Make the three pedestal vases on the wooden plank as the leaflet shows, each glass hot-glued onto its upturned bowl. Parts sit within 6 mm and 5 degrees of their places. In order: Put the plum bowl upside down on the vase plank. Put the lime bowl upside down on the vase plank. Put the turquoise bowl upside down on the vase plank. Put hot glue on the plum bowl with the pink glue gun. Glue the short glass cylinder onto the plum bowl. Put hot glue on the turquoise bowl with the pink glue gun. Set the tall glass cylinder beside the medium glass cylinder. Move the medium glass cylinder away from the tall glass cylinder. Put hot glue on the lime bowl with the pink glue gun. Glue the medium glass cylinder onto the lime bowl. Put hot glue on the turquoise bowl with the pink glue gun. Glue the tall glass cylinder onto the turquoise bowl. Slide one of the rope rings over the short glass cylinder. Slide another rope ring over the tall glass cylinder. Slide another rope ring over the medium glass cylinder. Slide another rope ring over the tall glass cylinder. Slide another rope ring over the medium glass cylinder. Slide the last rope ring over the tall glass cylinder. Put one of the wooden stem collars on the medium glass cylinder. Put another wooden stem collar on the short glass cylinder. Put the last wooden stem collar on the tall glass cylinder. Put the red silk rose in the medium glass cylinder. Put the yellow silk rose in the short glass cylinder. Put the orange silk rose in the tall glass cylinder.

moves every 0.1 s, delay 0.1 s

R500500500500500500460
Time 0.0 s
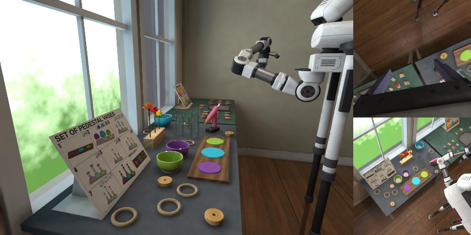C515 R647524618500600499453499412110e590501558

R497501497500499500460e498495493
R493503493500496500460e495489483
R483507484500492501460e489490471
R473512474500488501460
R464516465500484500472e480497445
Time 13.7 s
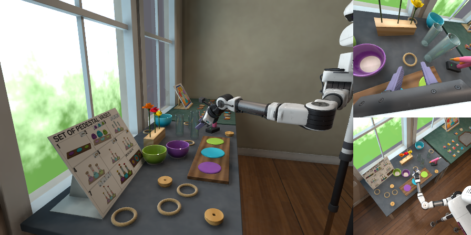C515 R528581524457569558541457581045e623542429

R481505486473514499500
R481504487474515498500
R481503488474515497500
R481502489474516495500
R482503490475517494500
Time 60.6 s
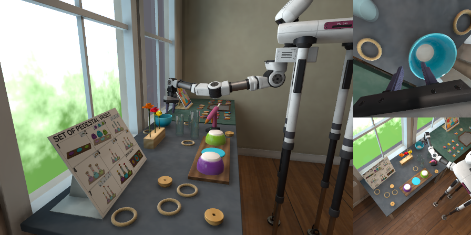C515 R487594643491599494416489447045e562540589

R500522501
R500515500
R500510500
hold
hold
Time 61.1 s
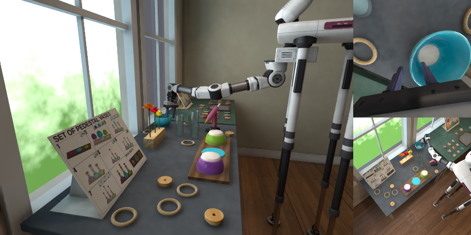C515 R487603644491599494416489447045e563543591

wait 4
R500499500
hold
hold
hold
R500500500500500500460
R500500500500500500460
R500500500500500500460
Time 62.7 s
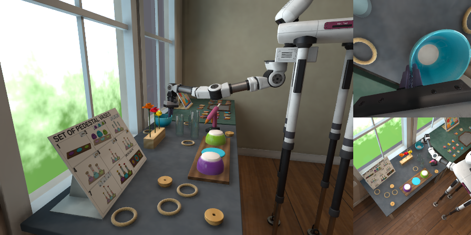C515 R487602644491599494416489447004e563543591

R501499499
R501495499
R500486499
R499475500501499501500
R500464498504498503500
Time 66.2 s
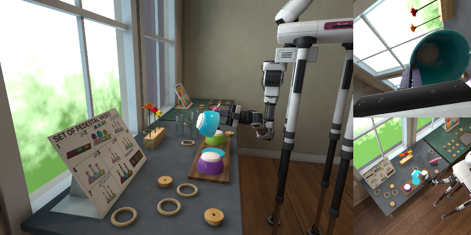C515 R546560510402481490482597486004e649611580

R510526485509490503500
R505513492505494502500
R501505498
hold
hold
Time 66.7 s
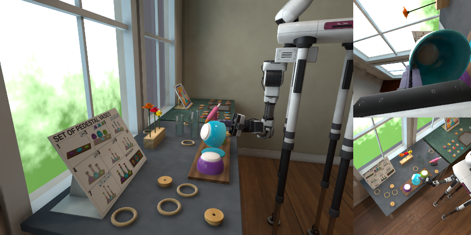C515 R551570504406480474480598495004e653610591

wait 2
R497499499
R492500498
R484502496
R478504494
R473506493
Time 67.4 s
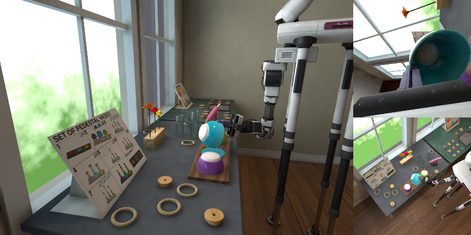C515 R547571504405480474480598495004e652610588

R471507493500500501500
R475508494
R482509495
R490509497
R496509499
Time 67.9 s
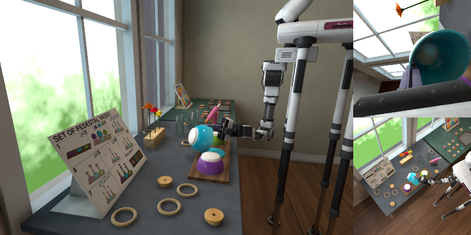C515 R534575500406479474480598495004e647611580

R499506499
R500504500
hold
hold
hold
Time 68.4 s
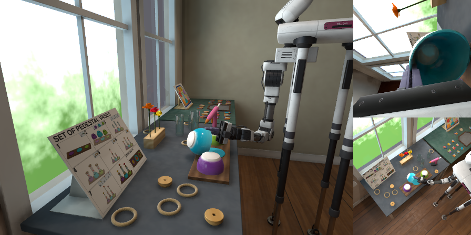C515 R533579500406480474480598495004e647611580

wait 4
R500498500500500501509
hold
hold
hold
R502499500
R504500501500500501509
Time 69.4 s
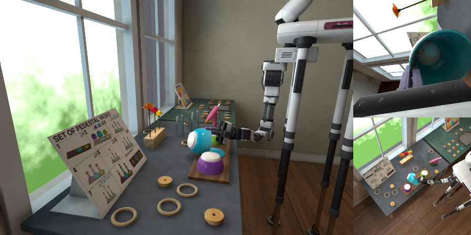C515 R533578500406480474480598495005e647611580

R506501502500500500500
R508503503500500499500
R511504503500500498500
R512506503501500497497
R513507503501500496500
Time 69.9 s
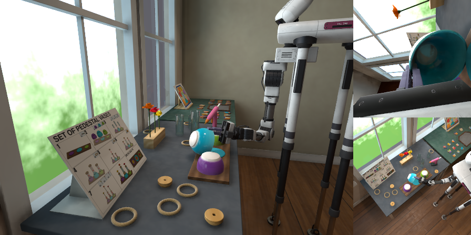C515 R537579501405481474482598495006e649611582

R513508503501500496497
R512509503501500496497
R512510503502500496500
R513511503502500495497
R511511503502500494497
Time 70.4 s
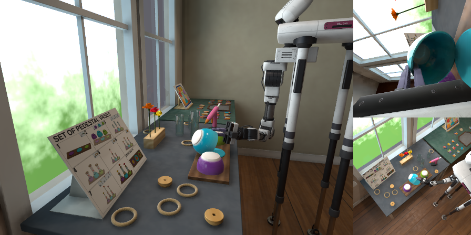C515 R543582503405485474485599496011e652611587

R508509502502500494497
R505508501502501495497
hold
hold
R500504501501500498509
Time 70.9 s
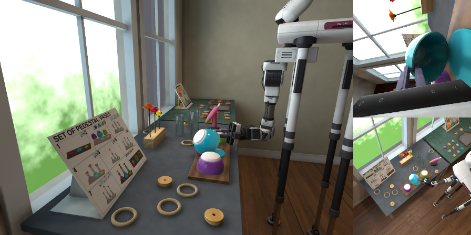C515 R546584503404489474489599497014e653610590

hold
hold
R499503501500500498540
R499503501500500498540
R499501500500500499540
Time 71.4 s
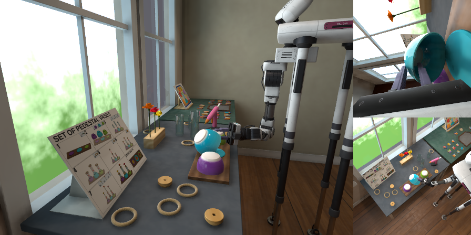C515 R546585503404491474491600497036e653610590

R499500500500500499540
R499500500500500500540
R500500500500500500540
R500500500500500500540
R500499500500500500528
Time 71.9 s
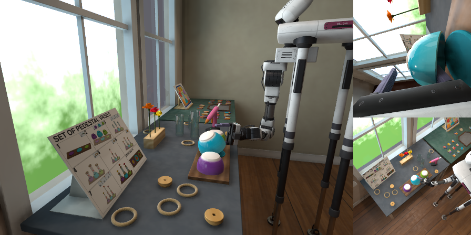C515 R546585503404491474492600497089e653610590

hold
R500500500
hold
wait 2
R502502500501500498500
R504504501501500496500
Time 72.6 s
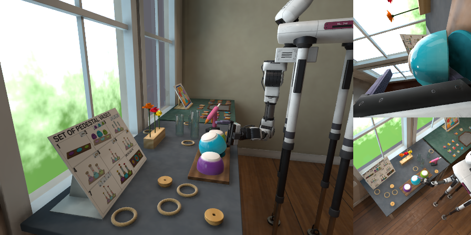C515 R546585503404491474492600498110e653610590

R508507502502500493500
R512510503503500490500
R515513504504500486500
R516514504504500482500
R515513503505500480500
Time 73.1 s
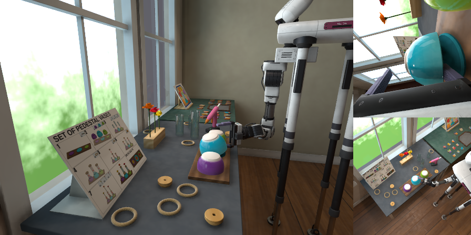C515 R550589505404506474505600502110e655610592

R514511503505500481500
R512509503504500484500
R511506503503500488500
R513500503502500493500e497500501
R517494505501501496500
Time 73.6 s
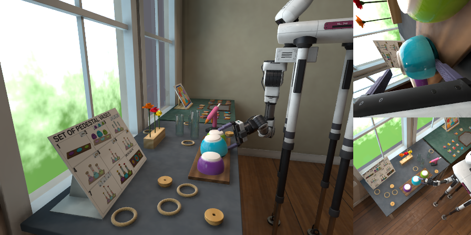C515 R557595506410535475534594509110e654610590

R522487506501501497500
R523483506501500496500
R519484505501500497500
R513488504501500498500
R507494502
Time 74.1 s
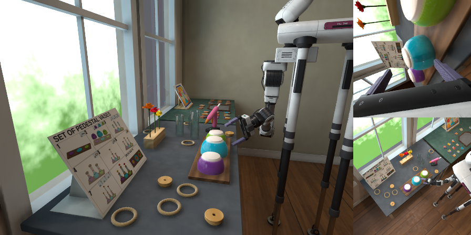C515 R567588509412541476540591511110e654610592

hold
hold
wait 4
R499501500
hold
hold
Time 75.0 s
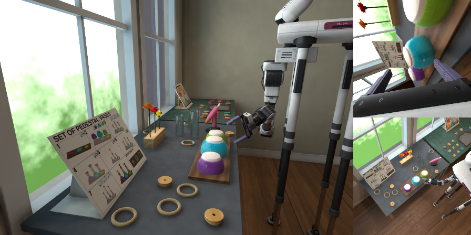C515 R569587509412542476541591511110e654610592

hold
R498498504503501500460
R495496509506502501460
R490492518512504504460
R485488526518506505500
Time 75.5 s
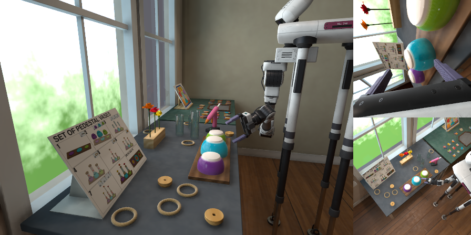C515 R567586512412542480540590516109e654610591

R482485534523508505466
R481485539526510505500
R485488542527510504500
R490492543527511502500
R498498544528511501500
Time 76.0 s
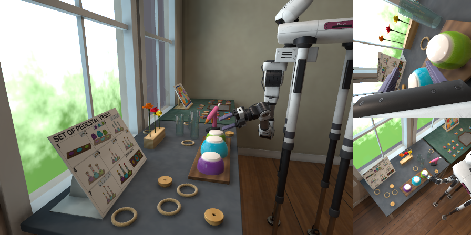C515 R559579531408536512537579548069e652611586

R504503545528511499500
R509506546527512498500e505497520
R511507546526513496500
R512508546526513495500
R513510546526514494500
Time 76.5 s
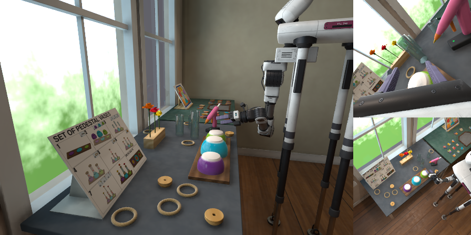C515 R562581555415525546552548571069e654610593

R513512545525514492500
R514513546523515491500
R515515549520514491500e513492525
R515516550517511492500e516489530
R514516549512508495500e520486533
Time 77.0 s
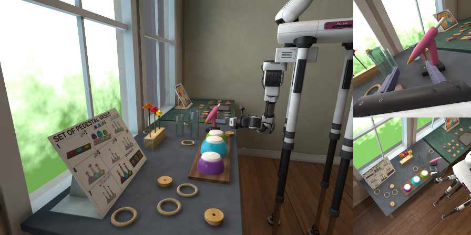C515 R569588580432511572573509568069e660607605

R512516544506505497500e522484531
R509512533502503498500e517485524
R506508521
R503504509
R501501502500500500500
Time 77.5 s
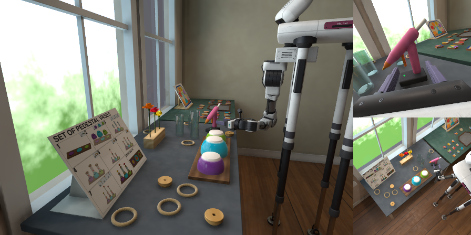C515 R574594597437507577577500563069e669599619

hold
hold
R499500500
hold
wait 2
R497501504500498500500
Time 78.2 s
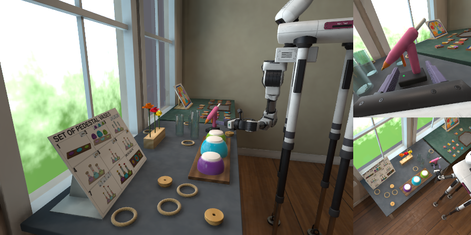C515 R574594597437507577577500563069e670599619

R492502508500497500500
R487503513500496500500
R484504515500495500500
R483503517500496500500
R484502516
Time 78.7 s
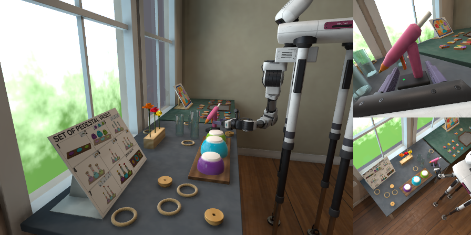C515 R568595603432507573573500568069e671597622

R487502514500499500500e499498504
R490501511e498499504
R493501508
R495500505
hold
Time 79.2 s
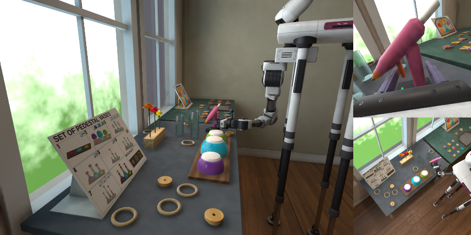C515 R562596609431507572572500569069e671596624

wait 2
R500500500500500500497
R500500500500500500496
hold
R500500500500500500497
hold
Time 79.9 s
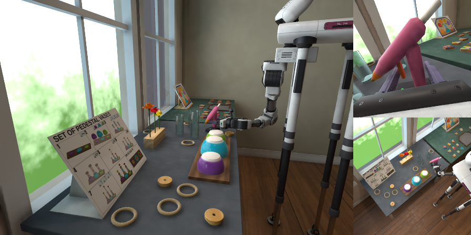C515 R562596609431507572572500569065e671596624

R500500500500500500497
hold
R500500500500500500497
hold
R500500500500500500497
